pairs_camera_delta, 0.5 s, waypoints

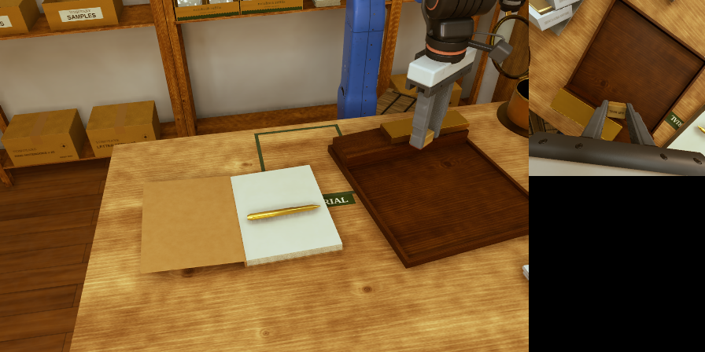R 309 -78 844, 5 75 65, -76 45 -46, 39. Camera 587, -4 -76 -65

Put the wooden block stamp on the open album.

position x=-199 y=+33 z=-39 rotation rx=+0.1 ry=-0.1 rz=+0.1 grip=-10
